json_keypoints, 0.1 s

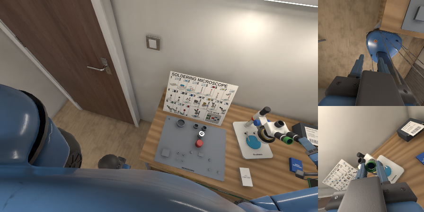R 462 -536 318, 87 4 -49, -25 -83 -51, 31. L 137 223 148, 5 0 -100, 0 -100 0, 42. Base. Camera 95 20 942, 49 15 -86, 30 -95 0
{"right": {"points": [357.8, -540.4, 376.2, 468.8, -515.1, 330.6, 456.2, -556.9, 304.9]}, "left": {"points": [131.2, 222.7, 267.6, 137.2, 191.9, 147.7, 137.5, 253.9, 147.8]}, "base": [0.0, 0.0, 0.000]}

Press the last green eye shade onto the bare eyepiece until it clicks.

{"right": {"points": [361.8, -538.7, 372.5, 472.0, -516.9, 325.4, 461.8, -551.4, 304.1]}, "left": {"points": [131.0, 222.8, 267.5, 137.3, 192.1, 147.6, 137.6, 254.2, 147.8]}}
